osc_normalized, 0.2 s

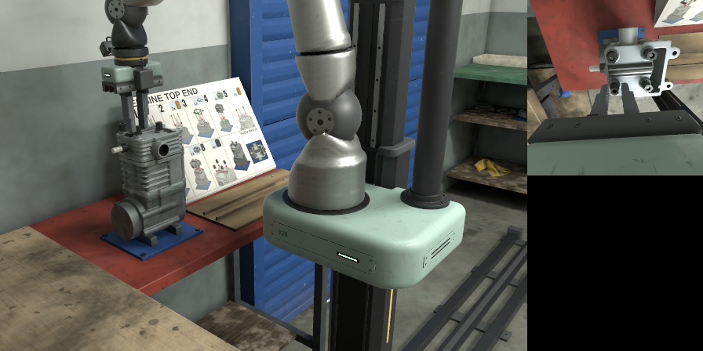R 205 -350 1009, 0 0 -100, -100 -2 0, 20. Base. Camera 806 509 1273, -71 -62 -35, -65 76 -1

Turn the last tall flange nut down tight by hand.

[0.003, 0.007, 0.000, 0.000, -0.001, 0.647, 0.63, 0.000, 0.000, 0.000]
